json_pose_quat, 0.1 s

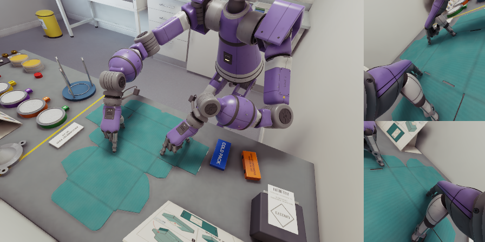R 691 -54 813, 0 0 -100, 77 64 0, 72, tips 14 -12 123, 16 106 123, 6 44 74, -10 40 66. L 560 136 813, 1 0 -100, -97 25 -1, 73, tips 16 14 122, 15 -105 124, 6 -43 74, -10 -40 66. Base. Camera 844 378 1378, -53 -42 -74, -68 73 8
{"right": {"position": [0.691, -0.054, 0.813], "rotation": [0.001, 0.424, 0.906, 0.002], "gripper": 0.072, "thumb": [0.014, -0.012, 0.123], "index": [0.016, 0.106, 0.123], "middle": [0.006, 0.044, 0.074], "ring": [-0.010, 0.040, 0.066]}, "left": {"position": [0.560, 0.136, 0.813], "rotation": [0.002, -0.612, 0.791, -0.002], "gripper": 0.073, "thumb": [0.016, 0.014, 0.122], "index": [0.015, -0.105, 0.124], "middle": [0.006, -0.043, 0.074], "ring": [-0.010, -0.040, 0.066]}, "base": [0.000, 0.000, 0.000]}

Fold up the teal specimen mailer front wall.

{"right": {"position": [0.680, -0.061, 0.810], "rotation": [0.002, 0.470, 0.882, 0.002], "thumb": [0.015, -0.012, 0.123], "index": [0.016, 0.106, 0.124]}, "left": {"position": [0.570, 0.143, 0.811], "rotation": [0.001, -0.570, 0.822, -0.003], "gripper": 0.072, "thumb": [0.015, 0.012, 0.123], "index": [0.016, -0.106, 0.124], "ring": [-0.010, -0.041, 0.066]}}
